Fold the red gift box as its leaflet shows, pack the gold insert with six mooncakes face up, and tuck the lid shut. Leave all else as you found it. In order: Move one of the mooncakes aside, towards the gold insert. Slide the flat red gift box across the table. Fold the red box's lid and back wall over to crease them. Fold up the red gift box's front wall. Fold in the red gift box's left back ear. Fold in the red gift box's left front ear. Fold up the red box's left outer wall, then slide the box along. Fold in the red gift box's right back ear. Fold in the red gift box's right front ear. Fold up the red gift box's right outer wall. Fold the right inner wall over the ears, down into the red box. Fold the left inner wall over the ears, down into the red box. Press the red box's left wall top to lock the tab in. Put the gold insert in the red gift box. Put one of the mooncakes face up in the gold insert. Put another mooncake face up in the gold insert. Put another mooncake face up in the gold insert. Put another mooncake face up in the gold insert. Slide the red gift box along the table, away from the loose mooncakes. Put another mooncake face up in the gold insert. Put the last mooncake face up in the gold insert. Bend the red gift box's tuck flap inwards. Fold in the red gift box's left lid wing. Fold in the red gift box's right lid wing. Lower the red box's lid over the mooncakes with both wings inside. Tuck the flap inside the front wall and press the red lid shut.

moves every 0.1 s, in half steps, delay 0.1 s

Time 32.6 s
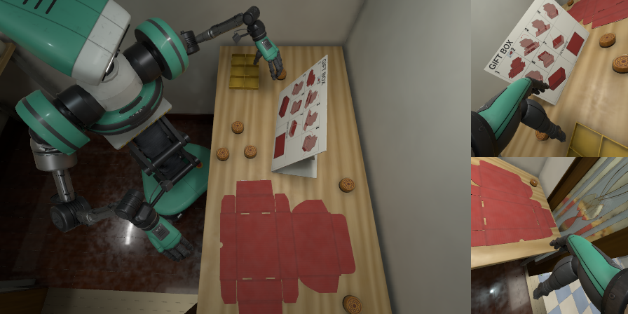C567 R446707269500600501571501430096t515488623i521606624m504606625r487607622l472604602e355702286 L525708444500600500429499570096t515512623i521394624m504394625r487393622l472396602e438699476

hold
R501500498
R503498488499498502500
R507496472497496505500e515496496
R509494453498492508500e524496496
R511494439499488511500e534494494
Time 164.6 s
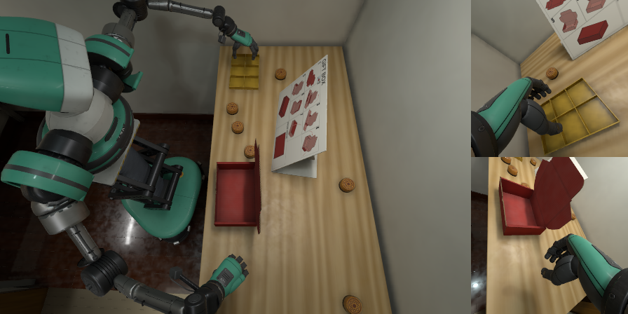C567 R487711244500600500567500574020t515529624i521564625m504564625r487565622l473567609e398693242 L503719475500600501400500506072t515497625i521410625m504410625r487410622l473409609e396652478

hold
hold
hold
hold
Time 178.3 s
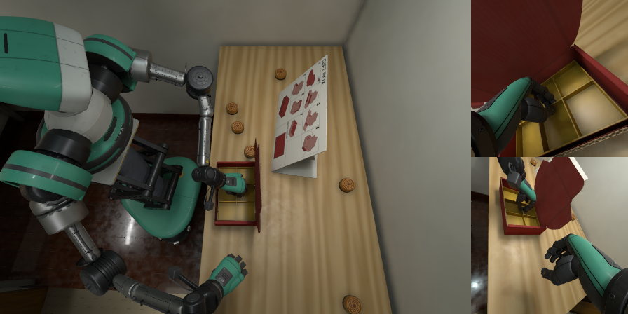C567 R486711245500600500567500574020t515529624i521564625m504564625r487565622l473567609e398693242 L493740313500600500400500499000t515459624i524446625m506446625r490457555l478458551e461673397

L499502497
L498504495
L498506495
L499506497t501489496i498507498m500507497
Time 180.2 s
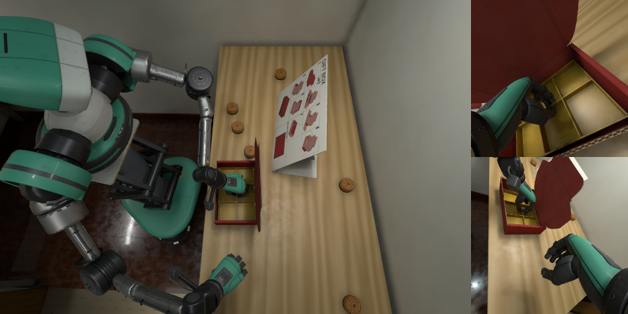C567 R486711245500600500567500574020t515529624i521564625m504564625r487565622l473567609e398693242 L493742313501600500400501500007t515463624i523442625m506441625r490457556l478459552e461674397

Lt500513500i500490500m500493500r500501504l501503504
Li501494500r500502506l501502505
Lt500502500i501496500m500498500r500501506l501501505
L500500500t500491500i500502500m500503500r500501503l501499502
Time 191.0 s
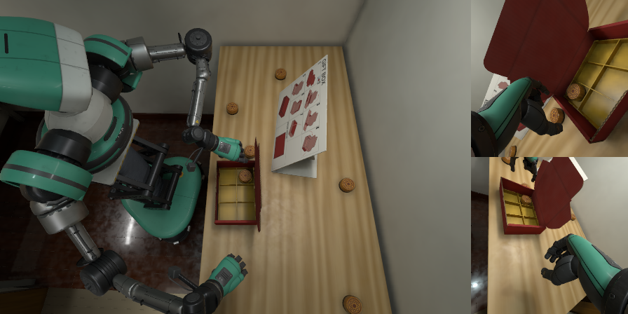C567 R486711245500600500567500574020t515529624i521564625m504564625r487565622l473567609e398693242 L492717343521595524406512533048t515497625i515410625m506456574r490460566l478461559e461659425

L501502536484464501500
L502502534484464501500
L503502535484464501500
L504500533482464500500
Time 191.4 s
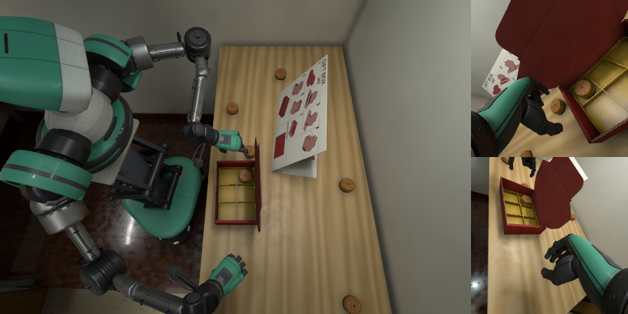C567 R486711245500600500567500574020t515529624i521564625m504564625r487565622l473567609e398693242 L492717350515597517401514507048t515497625i515410625m506456574r490460566l478461559e460661429

L508502535484462501500
L511500532484462501500
L517502530484464501500e494504513
L522500524482464500500
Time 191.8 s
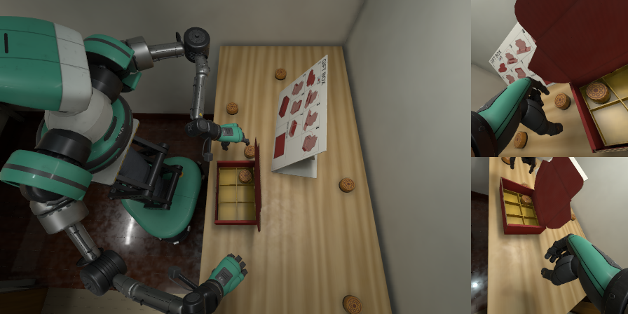C567 R486711245500600500567500574020t515529624i521564625m504564625r487565622l473567609e398693242 L494718356511599508403513480048t515497625i515410625m506456574r490460566l478461559e458664432

L525500521482464500500
L530500516482462500500
L532502513482464500500
L531502508484464501500
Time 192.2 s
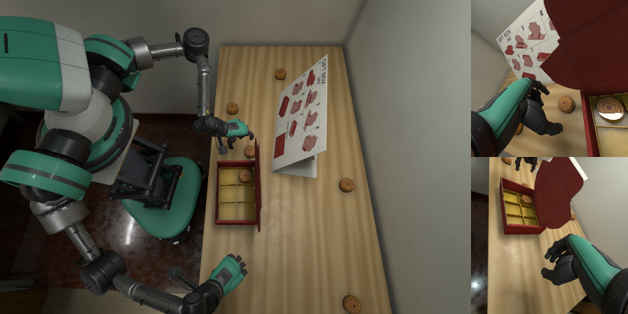C567 R486711245500600500567500574020t515529624i521564625m504564625r487565622l473567609e398693242 L499718360510599498411508455048t515497625i515410625m506456574r490460566l478461559e457665434

L529506509484464501500
L525518508485466499500
L519532507487470500500e500514491
L512526503491482500500
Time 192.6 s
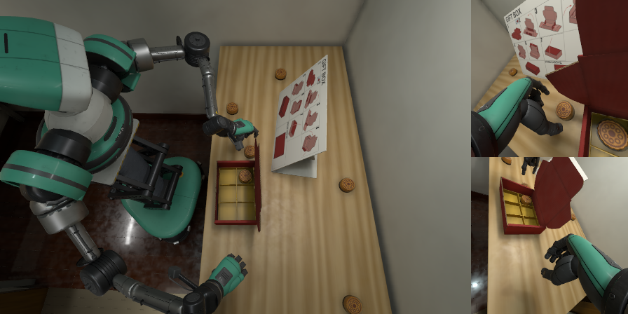C567 R486711245500600500567500574020t515529624i521564625m504564625r487565622l473567609e398693242 L505721361511599490424502435048t515497625i515410625m506456574r490460566l478461559e457668432

hold
L500500500
hold
hold
L509538500
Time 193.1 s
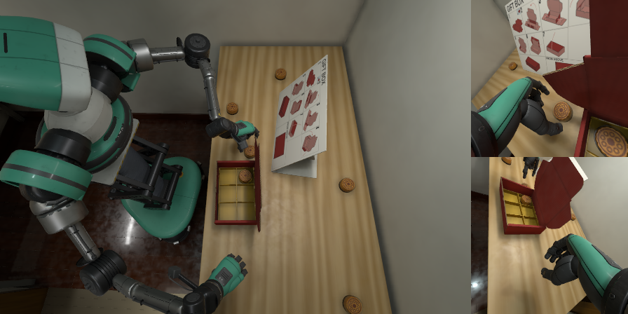C567 R486711245500600500567500574020t515529624i521564625m504564625r487565622l473567609e398693242 L506723361512599488428500431048t515497625i515410625m506456574r490460566l478461559e457669431

L518574500t500498500i500503500
L513586500t500496500i500505500
L506566501t500496500i500505500
L500538500499500497500t500496500
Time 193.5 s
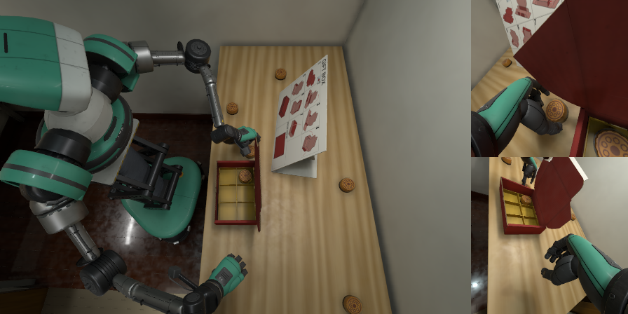C567 R486711245500600500567500574020t515529624i521564625m504564625r487565622l473567609e398693242 L509735361511599488428500431044t515494625i515414625m506456574r490460566l478461559e457674429

Lt500498500i500503500
Lt500493500i500507500m500500498r500499498l501500498
Lt500497500i500503500m500500501r500500501l501500500
L500500500t500497500i500505500m500500501r500500501l500500501
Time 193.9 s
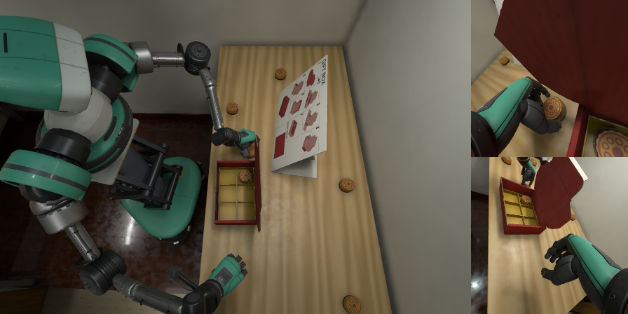C567 R486711245500600500567500574020t515529624i521564625m504564625r487565622l473567609e398693242 L508739361512598488428500431036t515489625i515419625m506456573r490460565l479461559e456676429

Lt500499500i500503500m500500501r500500501l500500501
Lt501495500i501507500m500500498r500500498l500500499
Lt501490499i501510499m500500497r500500497l501500497
Lt500489499i501511499m500500497r500500497
Lt500487499i501512499m500500497r500500497l501499497
Lt500487499i501512498m500500497r500500497
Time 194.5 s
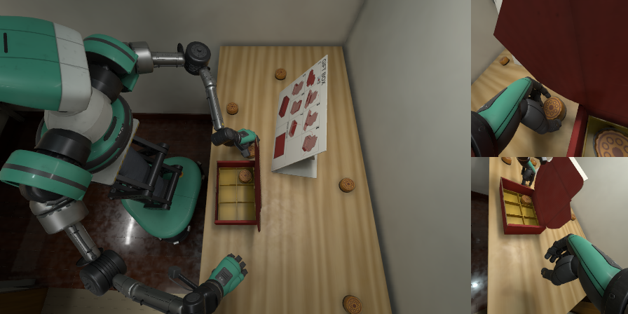C567 R486711245500600500567500574020t515529624i521564625m504564625r487565622l473567609e398693242 L509739361512598488428500431034t515489624i515422626m506456572r490460563l479461557e456676429

Lm500500497r500500497l500500498
Lm500500497r500500497l500500498
hold
Lt501487499m500500497r500499497l500499498
L500494500
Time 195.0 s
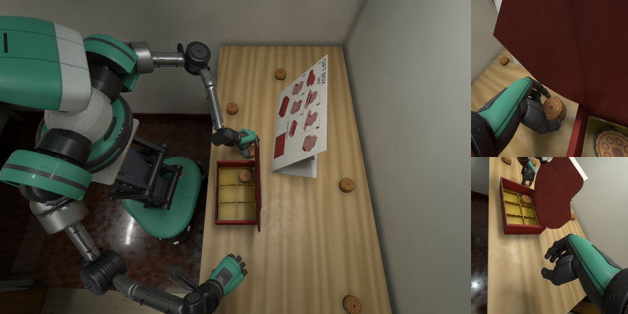C567 R486711245500600500567500574020t515529624i521564625m504564625r487565622l473567609e398693242 L509739361512598488428500431034t515488625i515422625m506456567r490460559l479460554e456676429

L500460500500502500500m500500497l500499498e506478507
L497424501500506500500e506462516
L489402510500510500500m500499498r500499499l500499499e501456531
L474406521500512500500e491462542
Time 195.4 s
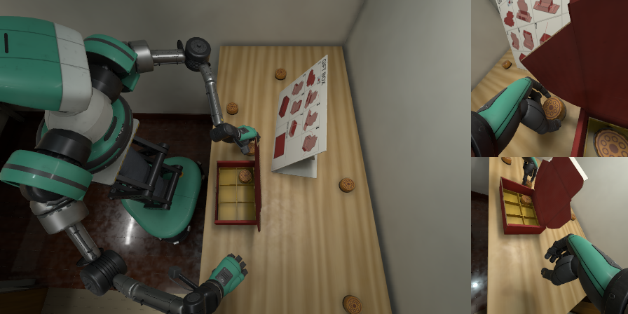C567 R486711245500600500567500574020t515529624i521564625m504564625r487565622l473567609e398693242 L508730361512598487426500433034t515489625i515422625m506456564r490459557l478459552e457672430

L456426537500512500500e481466559
L445446545500508500500r500498499
L459472536
hold
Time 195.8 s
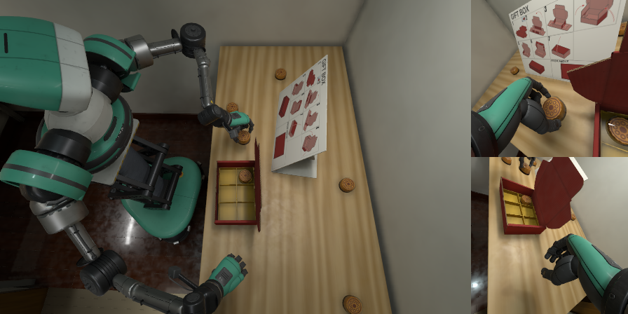C567 R486711245500600500567500574020t515529624i521564625m504564625r487565622l473567609e398693242 L500716368512598486422501438035t515489625i515422625m506455563r490457556l478458551e454665441

hold
hold
hold
L484498464500504500500
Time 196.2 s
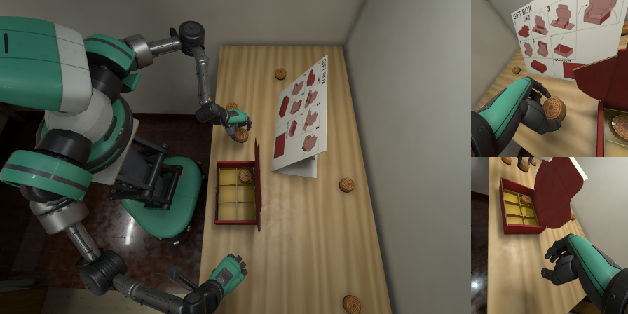C567 R486711245500600500567500574020t515529624i521564625m504564625r487565622l473567609e398693242 L499715369511598486422500438035t515489625i515422625m506455563r490457556l478458551e452665443

L471496431502508501500
L471496426504520500500
L483496452504532500500
L490498471504538500500
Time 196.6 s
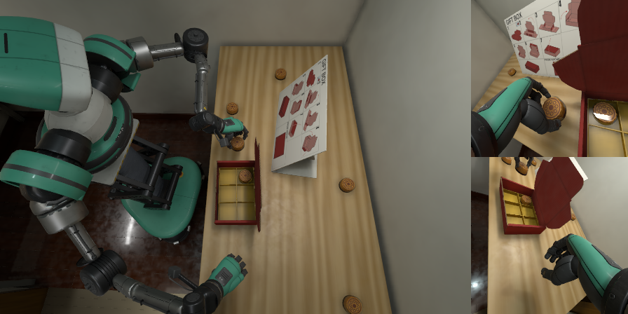C567 R486711245500600500567500574020t515529624i521564625m504564625r487565622l473567609e398693242 L494715358510599488416502445035t515489625i515422625m506455563r490457556l478458551e456666435

L491496478504540500500e498486508
L489496477505542498500e499484506
L490496475505542498500
L489500472507540499500
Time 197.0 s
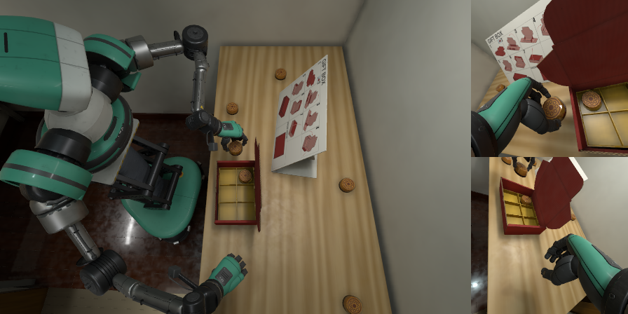C567 R486711245500600500567500574020t515529624i521564625m504564625r487565622l473567609e398693242 L492715353507599489404503471035t515489625i515422625m506455563r490457556l478458551e456664436

L491496473506540501500
L491496473504540500500
L490498475504540500500
L490498475505540498500
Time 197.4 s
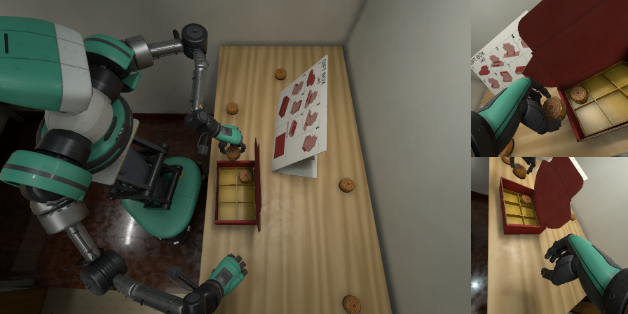C567 R486711245500600500567500574020t515529624i521564625m504564625r487565622l473567609e398693242 L491714348504600492400504498035t515489625i515422625m506455563r490457556l478458551e456663437

L489498472507542499500e501488503
L489498472504542500500e500484504
L491498473504540500500e501490498
L490498475504540500500e500494500
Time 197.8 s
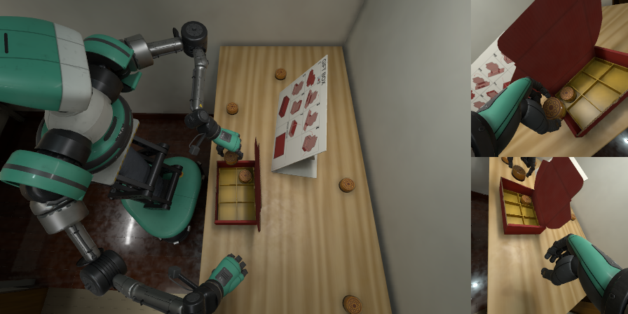C567 R486711245500600500567500574020t515529624i521564625m504564625r487565622l473567609e398693242 L488714342503600495404504527035t515489625i515422625m506455563r490457556l478458551e456661437

L490498475505540498500
L490498475505540498500
L491498473506540501500
L489498472506540501500
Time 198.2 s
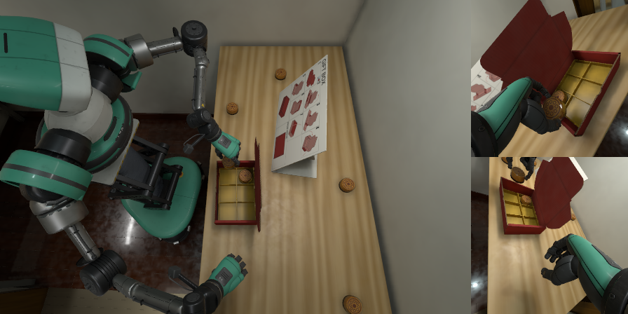C567 R486711245500600500567500574020t515529624i521564625m504564625r487565622l473567609e398693242 L486714337503600499415503552035t515489625i515422625m506455563r490457556l478458551e456660437

L489500472504540500500
L489510472505538498500t502487499
L491516473504532500500
L491512482503520499500
